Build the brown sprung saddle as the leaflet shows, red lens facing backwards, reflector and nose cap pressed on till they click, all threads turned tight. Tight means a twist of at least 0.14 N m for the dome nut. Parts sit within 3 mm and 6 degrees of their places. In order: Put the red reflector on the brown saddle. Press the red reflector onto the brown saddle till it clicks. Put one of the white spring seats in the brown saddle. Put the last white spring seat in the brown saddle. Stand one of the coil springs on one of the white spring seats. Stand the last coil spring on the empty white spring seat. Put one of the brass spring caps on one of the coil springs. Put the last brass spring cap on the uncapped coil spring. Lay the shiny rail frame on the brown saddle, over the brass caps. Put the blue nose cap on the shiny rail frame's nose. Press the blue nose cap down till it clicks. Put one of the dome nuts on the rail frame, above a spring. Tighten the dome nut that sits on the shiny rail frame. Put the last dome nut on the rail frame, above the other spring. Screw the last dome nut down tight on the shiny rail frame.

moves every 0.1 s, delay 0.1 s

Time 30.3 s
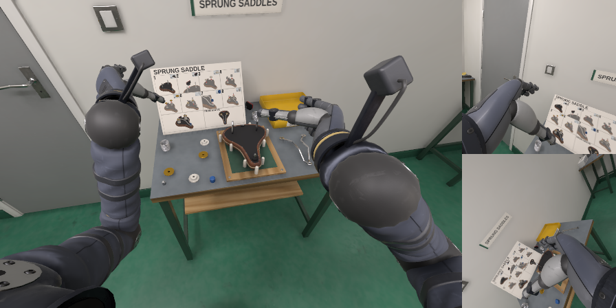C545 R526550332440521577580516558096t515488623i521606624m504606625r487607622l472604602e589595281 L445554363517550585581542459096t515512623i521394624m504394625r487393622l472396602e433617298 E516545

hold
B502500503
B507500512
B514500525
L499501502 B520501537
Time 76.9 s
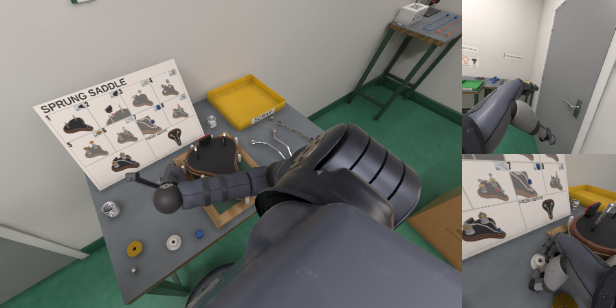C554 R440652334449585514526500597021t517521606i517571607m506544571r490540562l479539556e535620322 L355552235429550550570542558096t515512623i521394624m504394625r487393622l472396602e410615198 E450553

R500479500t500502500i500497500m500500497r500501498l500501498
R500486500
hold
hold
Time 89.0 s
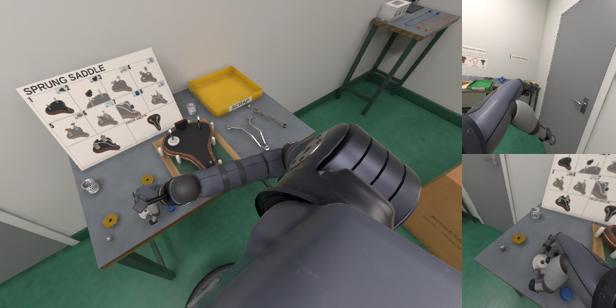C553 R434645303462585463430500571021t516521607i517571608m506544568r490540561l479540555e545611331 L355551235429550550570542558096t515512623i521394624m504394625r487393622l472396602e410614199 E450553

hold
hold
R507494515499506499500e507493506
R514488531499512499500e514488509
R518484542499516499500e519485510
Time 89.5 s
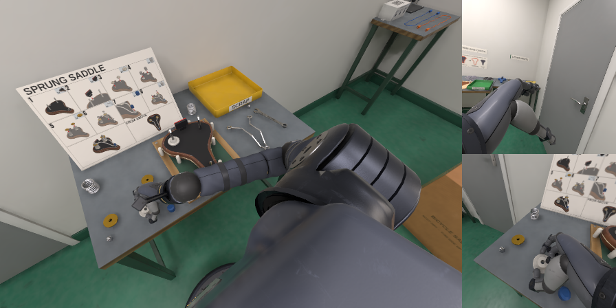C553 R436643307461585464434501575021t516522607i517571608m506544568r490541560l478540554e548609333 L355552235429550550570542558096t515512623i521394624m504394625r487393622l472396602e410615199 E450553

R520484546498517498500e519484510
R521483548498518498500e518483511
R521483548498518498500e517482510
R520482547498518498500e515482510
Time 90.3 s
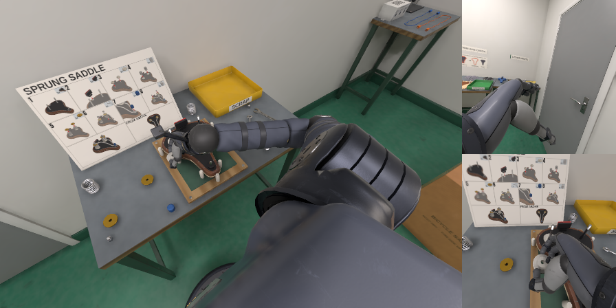C554 R452628349451586484482508598020t516522607i517571608m506544568r490541560l478540554e561593342 L355551235429550550570542558096t515512623i521394624m504394625r487393622l472396602e410614199 E450553

R520482548498518498500
R520482547498518498500t501502499
R520483546499518498500
R518487543499516499500
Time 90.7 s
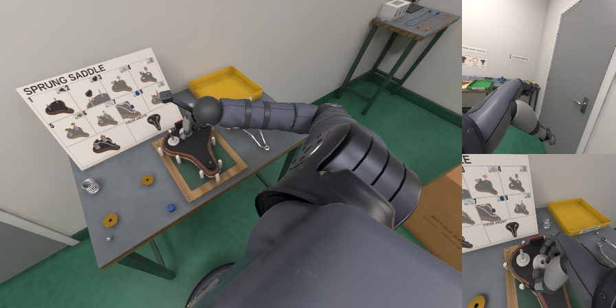C554 R461621370450587495509511599020t517522607i517571608m506544568r490541560l478540554e563588345 L355551235429550550570542558096t515512623i521394624m504394625r487393622l472396602e410614198 E450553

R515492538499514499500e499492505
R511502526499509499500
R507510516
R503510507
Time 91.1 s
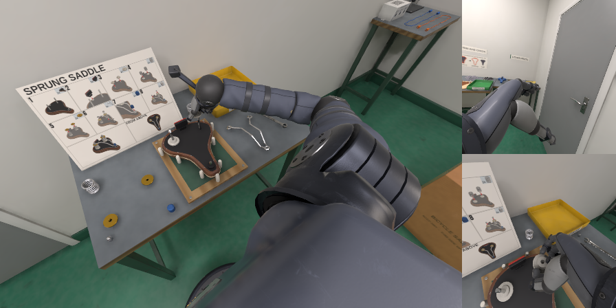C554 R467619384451587502526513596020t517522606i517571608m506544568r490541560l478540554e563585346 L355551235429550550570542558096t515512623i521394624m504394625r487393622l472396602e410614198 E450553

hold
hold
hold
hold
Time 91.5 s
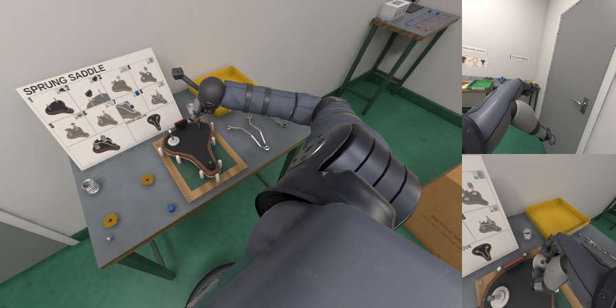C554 R467621385451587502526512596020t517522606i517571608m506544568r490541560l478540554e563586346 L355551235429550550570542558096t515512623i521394624m504394625r487393622l472396602e410614199 E450553

R499503499501500499500
R499506499502500498500
R499509499
R500512500
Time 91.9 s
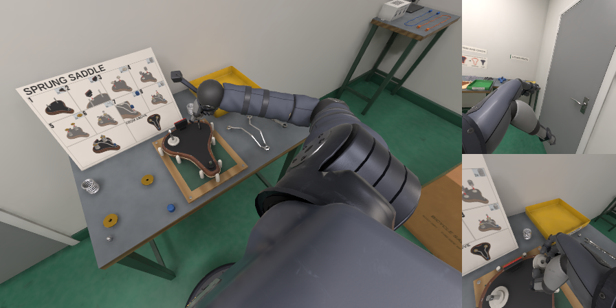C554 R467624385453588504526510596020t517522606i517571608m506544568r490541560l478540554e563587345 L355551235429550550570542558096t515512623i521394624m504394625r487393622l472396602e410614198 E450553

R500519500t500501500
R500525500m500500501r500500501l501500501
R500527500
R500525500
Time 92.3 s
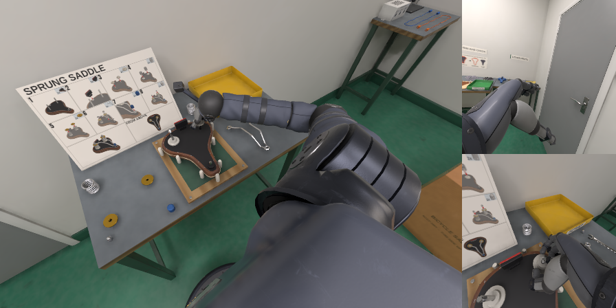C554 R467633385453588503526510596020t517522607i517571608m506543568r490541561l479540555e562591343 L355551235429550550570542558096t515512623i521394624m504394625r487393622l472396602e410614198 E450553

R500520499m500500501
R500514499
R500507499r500500501
R500502500l500499501
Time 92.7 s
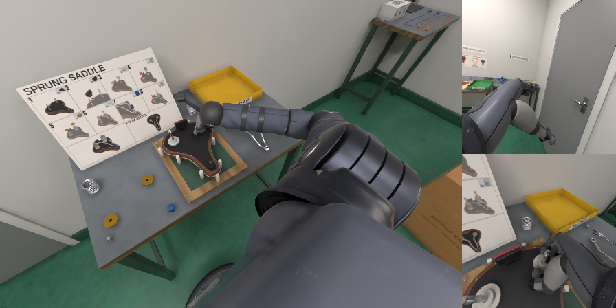C554 R467640385453588504526510596020t517522607i517571607m506543569r490541561l479540555e562593341 L355551235429550550570542558096t515512623i521394624m504394625r487393622l472396602e410614198 E450553

Ri500498500
hold
Ri500499500
Rt500501500
Rt500499500i500501500
Rt500498500i500503500
Rt499496500i500504500
Rt499495500i499505500
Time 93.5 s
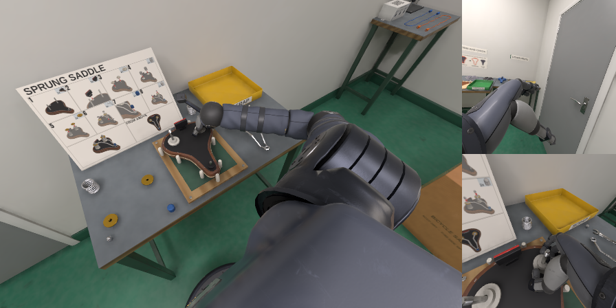C553 R467640385453588504526510596022t518520607i517572607m506543569r490541562l479539556e562593341 L355551235429550550570542558096t515512623i521394624m504394625r487393622l472396602e410614199 E450553

Ri499506500m500500502r500500502l500500501
Ri498506500m500500503l500500502
Ri498505501m500500504
Rt499500500r500500502l500500502
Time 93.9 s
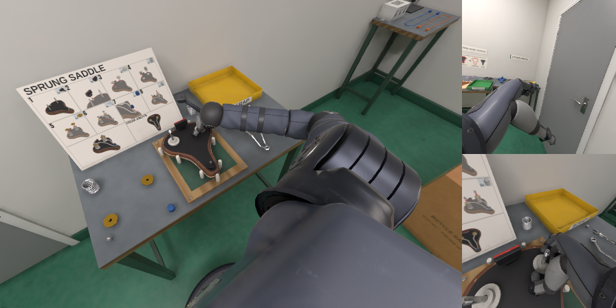C553 R467640385453588504526510596029t517516607i516577607m506543572r490541564l479539558e562593341 L355551235429550550570542558096t515512623i521394624m504394625r487393622l472396602e410615199 E450553

R501499500i499503501
R504491500i499503501m500500501
R508481500r500499501e509485505
R509474500i500499500e510481507
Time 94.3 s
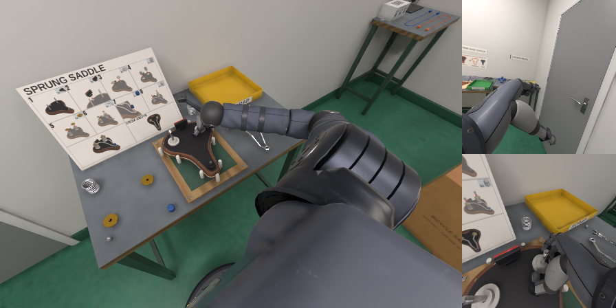C554 R468637385453588504526510596031t516516607i515581608m506543574r490541565l478539559e564590342 L355551235429550550570542558096t515512623i521394624m504394625r487393622l472396602e410614198 E450553

R507472501501501500500i500497500
R504476502
R501482503500502501500
R499491502
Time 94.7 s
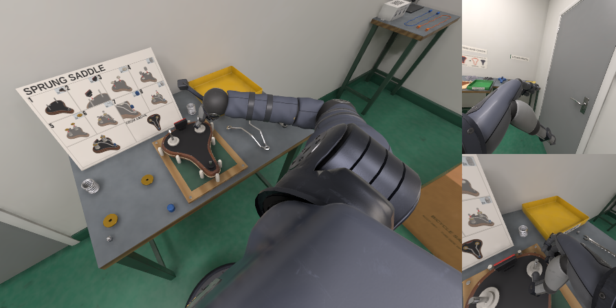C553 R471626386453588505528509596030t516516607i516578608m506543574r491540566l478539559e566585344 L355551235429550550570542558096t515512623i521394624m504394625r487393622l472396602e410614199 E450553

hold
R500499500
hold
hold
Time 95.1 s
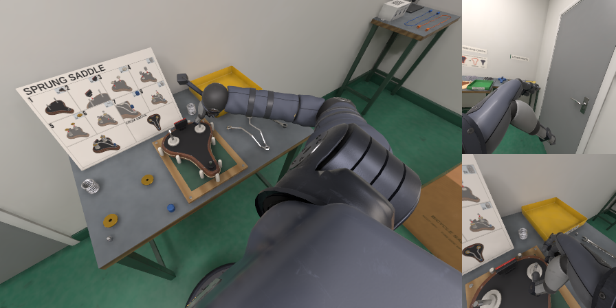C554 R471624386452588505528510595030t516516607i516578608m506543574r491540566l478539559e566585344 L355551235429550550570542558096t515512623i521394624m504394625r487393622l472396602e410614199 E450553

hold
Rt501500501i500501502
Rt502496508i499507510
Rt502487515i499517516
Rt499478515i500521513
Rt500477508i501515506
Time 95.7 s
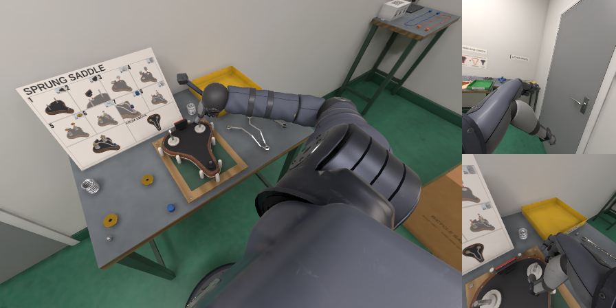C554 R471624386452588505528510595052t518503622i514596624m506543574r491540566l478539559e566585344 L355551235429550550570542558096t515512623i521394624m504394625r487393622l472396602e410614199 E450553

Rt499486501i501510499
Rt498493499i500504499
hold
hold
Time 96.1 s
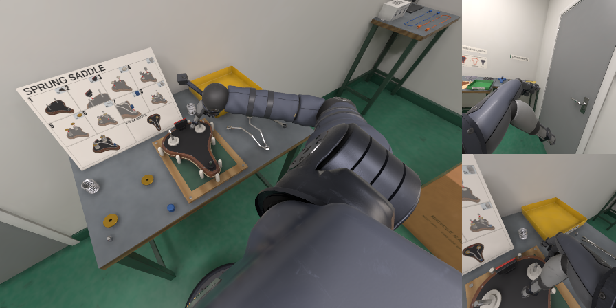C554 R471624386452588505528510595071t515487623i515604624m506543574r491540566l478539559e566585344 L355551235429550550570542558096t515512623i521394624m504394625r487393622l472396602e410614199 E450553

hold
R497492509502506502500t500510502i500491502
R494484518504511503500t500515502i500488502
R492483523504514504500t500514501i500488501
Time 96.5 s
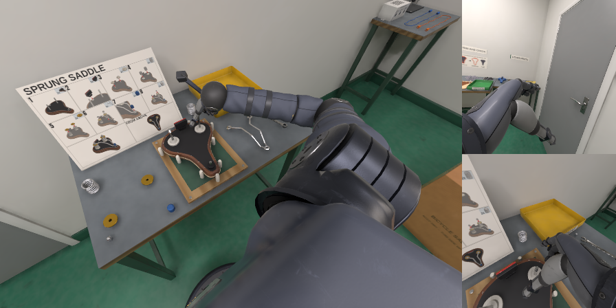C553 R469621390451586512536508593060t515495624i515597626m506543574r491540566l478539559e563587345 L355551235429550550570542558096t515512623i521394624m504394625r487393622l472396602e410614199 E450553

R491488525505515504500i500490499
R491494525505516504500i500490499
R491499525505516504500t500503498i500490500
R491502524506516504500t500509499i500494500
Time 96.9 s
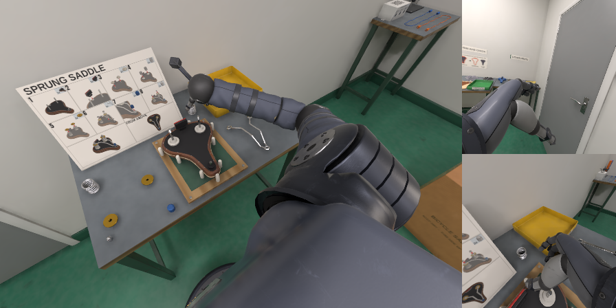C554 R465618402450582529556505583044t515504624i515584625m506543574r491540566l478539559e551593346 L355551235429550550570542558096t515512623i521394624m504394625r487393622l472396602e410614199 E450553

R490505524506515503500t500503500i500496500r500500499e472509500
R490514524506515503500t500502500i500496500m500500498r500501498l501500499e470510499
R490523524506515503500i500499500m500500501r499500500l500500501e469513496
R491529520505512502500t500504500i500498500m500500499r499500500l501500500e472513494
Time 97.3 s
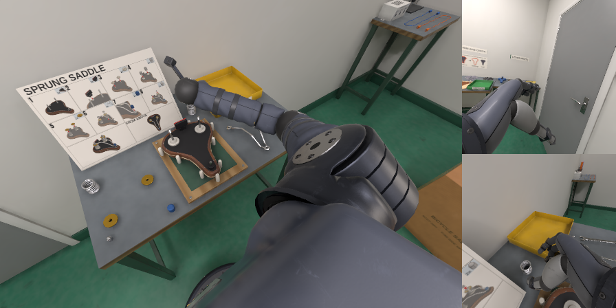C553 R461623413455576546573501568037t515509624i515579625m506543573r490540565l479539559e539598345 L355551235429550550570542558096t515512623i521394624m504394625r487393622l472396602e410614199 E450553

R492528516504508501500t500503500i500502500m500500501r500500501l500500501e478509494
R494525511t500503500i500498500
R496520507t500502500i500502500
R498511503
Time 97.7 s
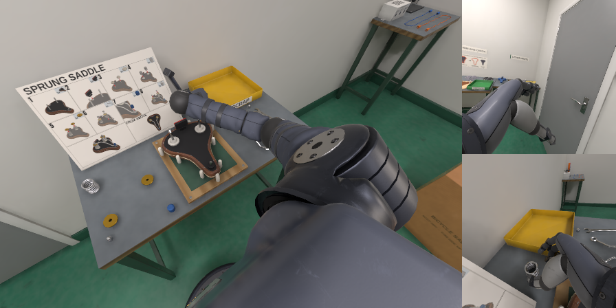C554 R458634419458574552578500563033t515512624i515578625m506543574r490540566l479539560e531601343 L355551235429550550570542558096t515512623i521394624m504394625r487393622l472396602e410614199 E450553

R499503501500501500500i500502500
hold
hold
hold
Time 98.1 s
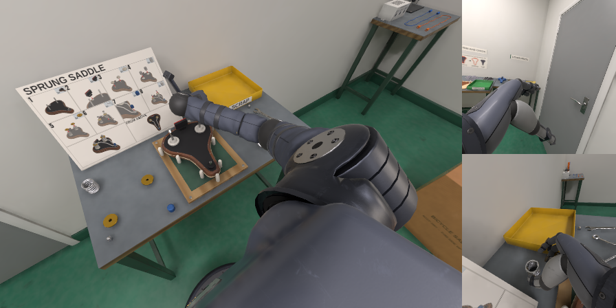C554 R458635419459574552578500562033t515513624i515580625m506543574r490540566l479539560e530601342 L355551235429550550570542558096t515512623i521394624m504394625r487393622l472396602e410614199 E450553

R497509504
R494518507
R493519506
R495516505
R497512504
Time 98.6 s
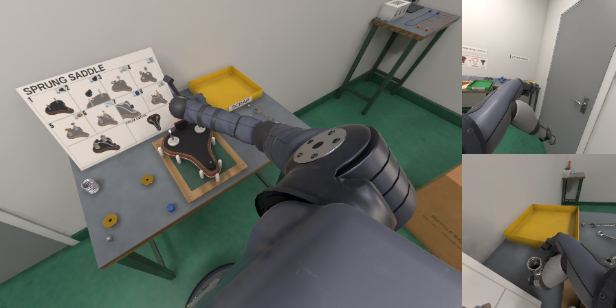C554 R456642421459574552578500562033t515513624i515580625m506543574r490540566l479539560e526603341 L355551235429550550570542558096t515512623i521394624m504394625r487393622l472396602e410614198 E450553

R499510502
R500505501
R500502500
hold
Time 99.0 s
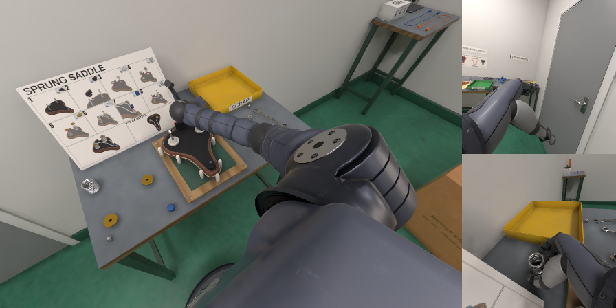C554 R455645422459574552578500562033t515513624i515580625m506543574r490540566l479539560e524603340 L355551235429550550570542558096t515512623i521394624m504394625r487393622l472396602e410614199 E450553

Rt500505500i500495500
hold
Rt500505500i500495500
Rt500504500i500495500
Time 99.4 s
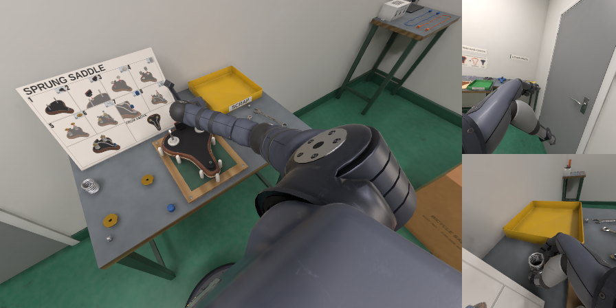C554 R455645422459574552578500562027t515518624i515576625m506543574r490540566l479539560e524603340 L355551235429550550570542558096t515512623i521394624m504394625r487393622l472396602e410614199 E450553

Rt500504500i500495500
Rt500504500i500495500
Rt500504500i500501500
Rt500504500
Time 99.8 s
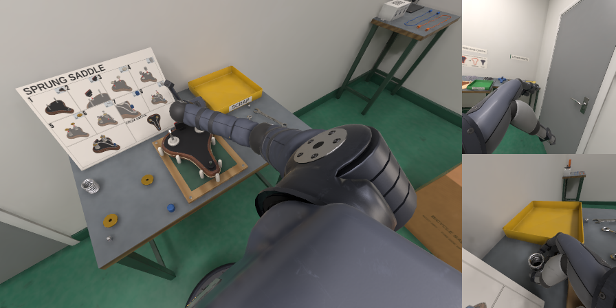C554 R455645422459574552578500562021t515522624i515573626m506543574r490540566l479539560e524603340 L355551235429550550570542558096t515512623i521394624m504394625r487393622l472396602e410614199 E450553

Ri500495499
Rt501508498i501488498m500500497r500500497l500500498
Rt501506499i501490499l501500497
Rt501508499i501491499m500500497r500500497
R500496500m500500497r500500497l501501497
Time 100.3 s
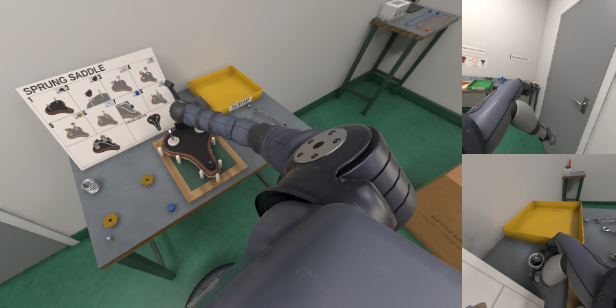C554 R455645422459574552578500562019t515523624i516571625m506543571r490540563l479539557e524603340 L355551235429550550570542558096t515512623i521394624m504394625r487393622l472396602e410614199 E450553

R500490500t500509498m500500497r500500497
R500483501m500500497r500500497l500500498
R500478500t501509498i501491498m500500497r500500497l500500498
R500481500t501510498i501489498m500500497l500500498e504493506
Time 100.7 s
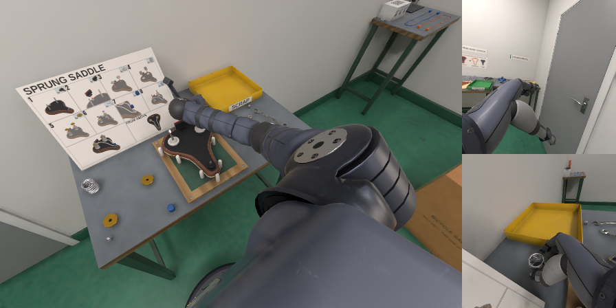C554 R455640422459574552578500562019t515523624i515571626m506543568r491540560l479540555e525602341 L355551235429550550570542558096t515512623i521394624m504394625r487393622l472396602e410614198 E450553

R500491499t501512497i501488497m500500497r500501497l500501498
Rt501514497i501486497m500500497l500501498
Rt502515496i502485496m500501498
Rt502517496i502483496r499501499l500501499
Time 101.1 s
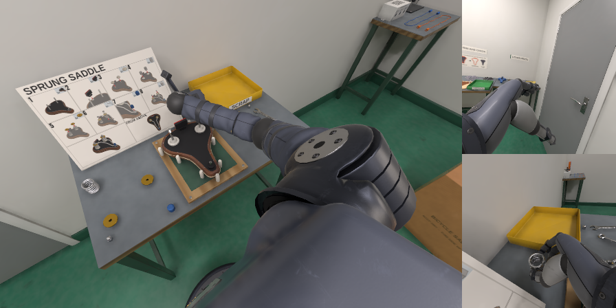C554 R455637422459574552578500562018t515523624i515570625m506543564r491541557l479541552e526601343 L355551235429550550570542558096t515512623i521394624m504394625r487393622l472396602e410614199 E450553

R503495494500498500500m500501499l500501499
R507486483500494500500r499501499
R512477473500491500500r500502499
R515472467500489500500
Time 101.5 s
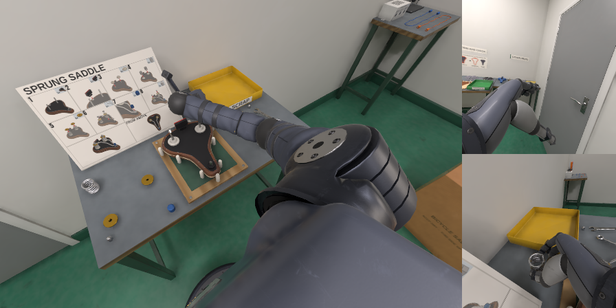C554 R457633417456574550574500567019t515524624i515570625m506545563r490542556l478542551e535601343 L355551235429550550570542558096t515512623i521394624m504394625r487393622l472396602e410614198 E450553

R515471464500487500500
R514470464499487500500e542485503
R514470463499487500500e540480504
R515470463500487500500e538478503
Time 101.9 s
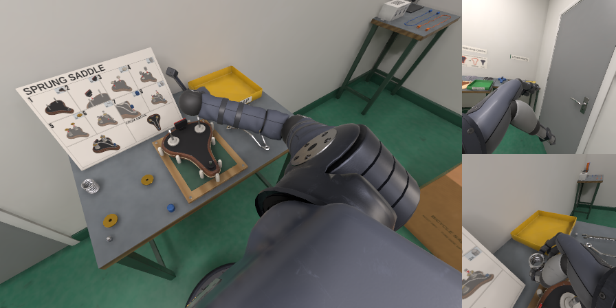C554 R463620402447574541561500579019t515524624i515570625m506545563r490543556l478542551e552595344 L355551235429550550570542558096t515512623i521394624m504394625r487393622l472396602e410614198 E450553

R515473465500488500500e534478501
R513479469499490500500e529479500
R510491475499493500500e522484499
R506504483500496500500
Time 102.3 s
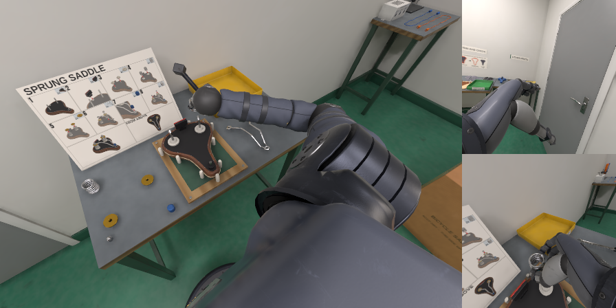C553 R469611387441575532548500588019t515524624i515570625m506545563r490543556l478542551e565587344 L355552235429550550570542558096t515512623i521394624m504394625r487393622l472396602e410615198 E450553

R503509491
hold
R500501499
hold
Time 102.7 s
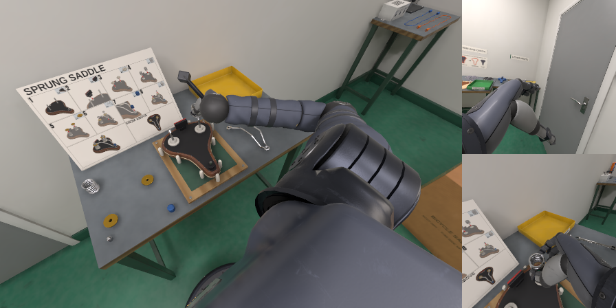C554 R470613384441575531546500589019t515524624i515570625m506545563r490543556l478542551e567587343 L355552235429550550570542558096t515512623i521394624m504394625r487393622l472396602e410615198 E450553

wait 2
R500503500498500500500
R500508500497500499500
R500514500
R500519500
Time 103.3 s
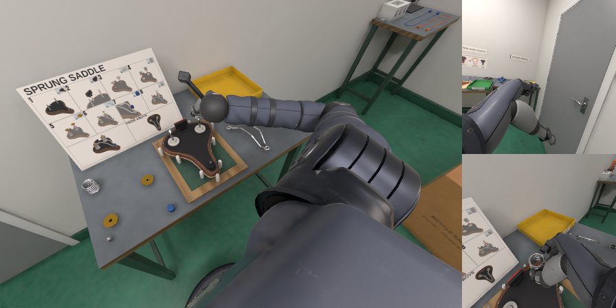C554 R470615384441576529546502589019t515524624i515570625m506545563r490543556l478542551e566588343 L355552235429550550570542558096t515512623i521394624m504394625r487393622l472396602e410615198 E450553

R500526499
R500530499t501516496
R500527500
R500518500
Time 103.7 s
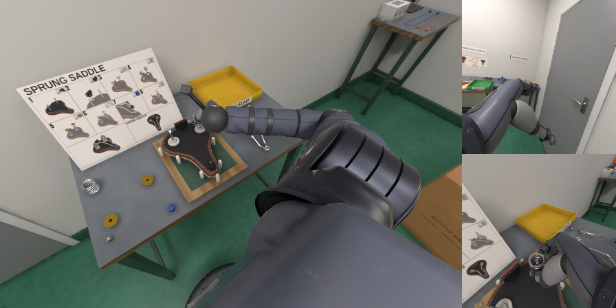C554 R470627384442576528546502589019t515524624i515570625m506545563r490543556l478542551e566593339 L355552235429550550570542558096t515512623i521394624m504394625r487393622l472396602e410615198 E450553

R500509500e500500500
hold
hold
R500500500
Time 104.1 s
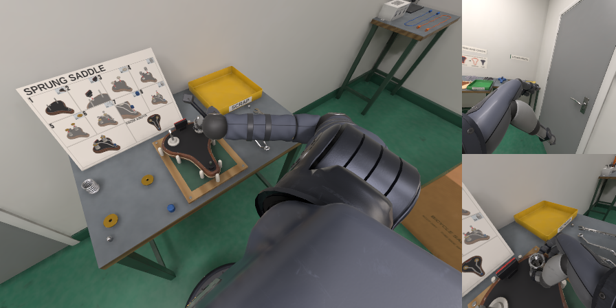C554 R470630384441576529546502589019t515524624i515570625m506545563r490543556l478542551e566593339 L355552235429550550570542558096t515512623i521394624m504394625r487393622l472396602e410615198 E450553

R499500500t501512497i502487497
R499501500t500504499i500496499
Rt500499500i500501500
R500500500t500498500i500502500
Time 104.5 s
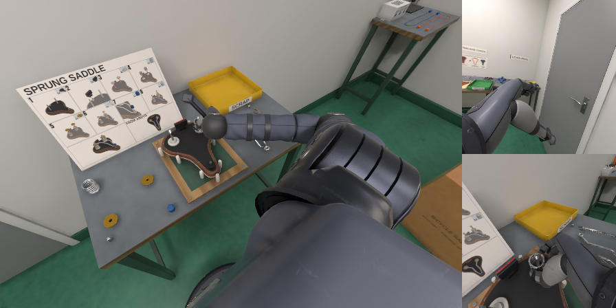C554 R470630384441576529546502589020t515523624i515571625m506545563r490543556l478542551e566593339 L355552235429550550570542558096t515512623i521394624m504394625r487393622l472396602e410615198 E450553

Rt500497500i500503500
Rt500496500i500504500
Rt500494500i500506500m500499505r500498504l500498504
Rm500498507l500499503
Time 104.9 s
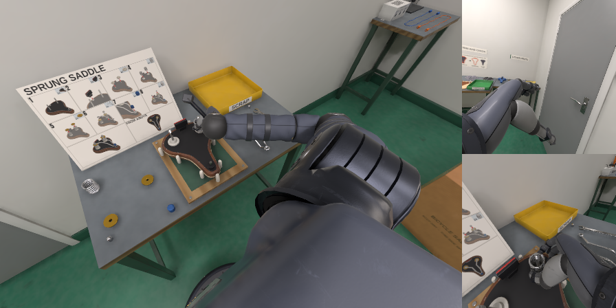C554 R470631384442576529546502589026t514519624i515575625m506545563r490543556l478542551e566593339 L355552235429550550570542558096t515512623i521394624m504394625r487393622l472396602e410615198 E450553

Rm500498508r500498507l501498506
Rm500500506r500500504l500500503
R501498500m500501504r500500502l500500503
R507487496m500501503r500500502l500500502
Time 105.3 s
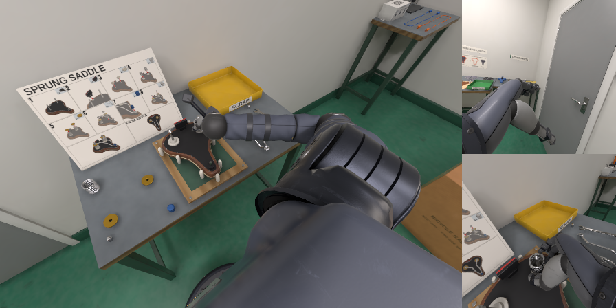C554 R470630384442576529546502589030t514515624i515578625m506543572r490541562l478540557e566593340 L355552235429550550570542558096t515512623i521394624m504394625r487393622l472396602e410615198 E450553

R510475492500499500500t501498500i500502500
R501467487500497500500r500500502
R487466482501495501500r500500502l501500501
R471476478501493502500
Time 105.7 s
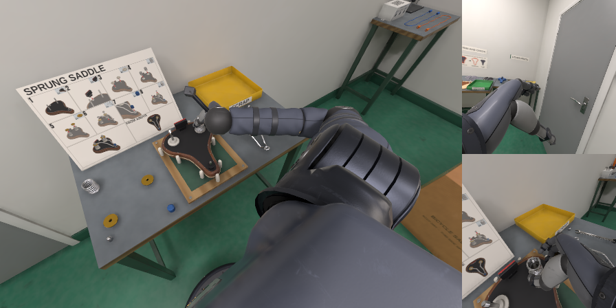C553 R471619380440576527543502590033t515514624i515580625m506543574r490541564l478540558e567589342 L355551235429550550570542558096t515512623i521394624m504394625r487393622l472396602e410615198 E450553

R460489475501491502500r500499501l500499501e469521502
R455496473501490502500l500499501e464523501
R455499472501490502500e463522498
R455500472501490503500e463521495
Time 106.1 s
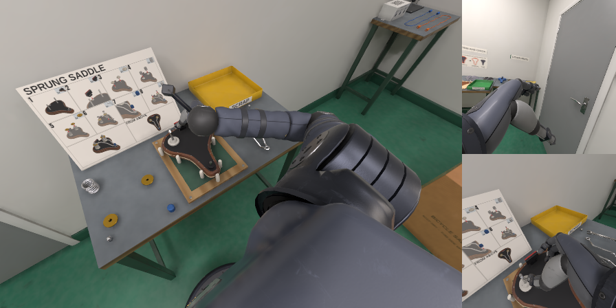C554 R454614368435574520531502595033t515513624i515580625m506543574r490540566l478539560e553598341 L355551235429550550570542558096t515512623i521394624m504394625r487393622l472396602e410614199 E450553

R455500472501491503500e463518495
R455500472501490503500e463515494
R455500472501490503500e464513493
R456501472500490503500e464511493
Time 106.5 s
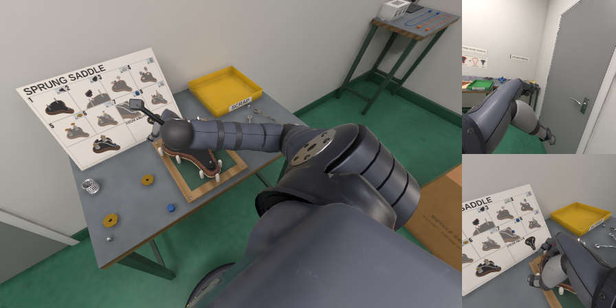C554 R434614356430571511517501599033t515513624i515580625m506543574r490540566l479539560e537605339 L355552235429550550570542558096t515512623i521394624m504394625r487393622l472396602e410615198 E450553

R456500472500490503500e464509492
R455500472501490503500e465507491
R455501472501490503500e465505490
R456502472500490502500e466503490
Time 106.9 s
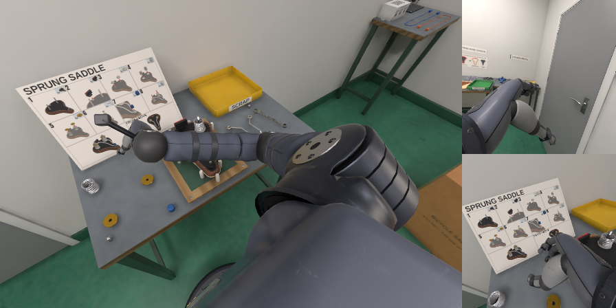C554 R414614343426568501502500600033t515513624i515580625m506543574r490540566l479539560e521608335 L355551235429550550570542558096t515512623i521394624m504394625r487393622l472396602e410614199 E450553

R457505473500491502500e469503489
R462518477500492503500e476505486
R468532481500493502500e485508485
R476538486500495501500e490509485
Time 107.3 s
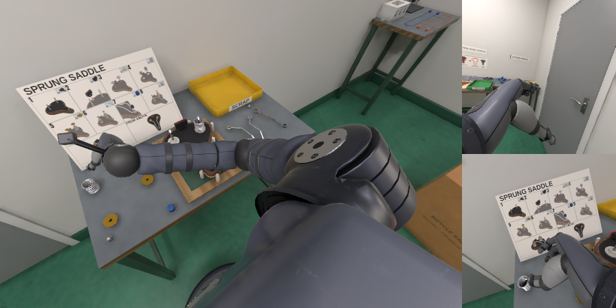C553 R396620332425565492489500599033t515513624i515580625m506543574r490540566l479539560e510610329 L355552235429550550570542558096t515512623i521394624m504394625r487393622l472396602e410615199 E450553

R482537491500497501500e493509486
R487531495e495507489
R491524497
R495513499
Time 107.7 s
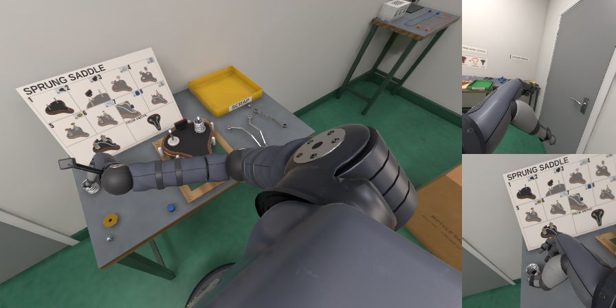C554 R388634328425565489485500599033t515513624i515580625m506543574r490540566l479539560e507613324 L355551235429550550570542558096t515512623i521394624m504394625r487393622l472396602e410614199 E450553

hold
hold
hold
hold
hold
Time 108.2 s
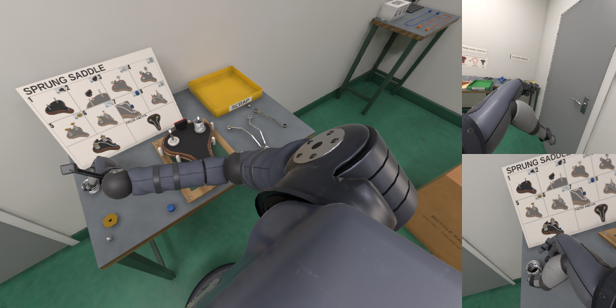C554 R388636328425565489485500599033t515513624i515580625m506543574r490540566l479539560e506613324 L355551235429550550570542558096t515512623i521394624m504394625r487393622l472396602e410614199 E450553

R495511499500499500500
R490522497
R490522497
R494516498
R498509500
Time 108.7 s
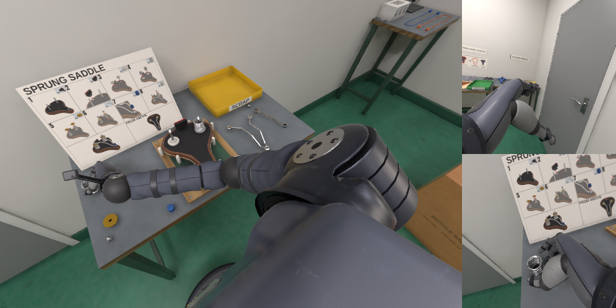C554 R384644327425565488484500599033t515513624i515580625m506543574r490540566l479539560e504615320 L355551235429550550570542558096t515512623i521394624m504394625r487393622l472396602e410614199 E450553

hold
hold
Rt500504500i500496500
Rt500505500i500495500
